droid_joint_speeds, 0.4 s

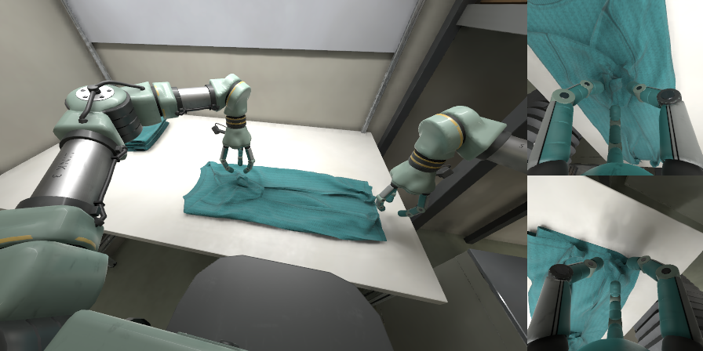R joints 97 52 -93 103 -121 114 24, 476 -293 81, -6 -1 -100, -98 18 5, 40, tips 0 -28 147, 24 14 147, -24 14 147. L joints 102 30 -103 80 -108 110 21, 544 186 93, -15 0 -99, 98 16 -14, 39, tips 0 28 147, 24 -14 147, -24 -14 147. Torso joints 262. Base. Camera 107 15 501, 70 14 -70, 19 -98 0

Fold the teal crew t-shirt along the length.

[0.02, 0.05, 0.02, 0.09, -0.03, -0.01, 0.05, 0.72, 0.000, 0.000, 0.000, 0.000, 0.000, 0.000, 0.000, 0.000, 0.000, 0.02, 0.02, 0.03, 0.05, -0.02, -0.03, 0.08, 0.72, 0.000, 0.000, 0.000, 0.000, 0.000, 0.000, 0.000, 0.000, 0.000, 0.000, 0.000, 0.000, 0.000]
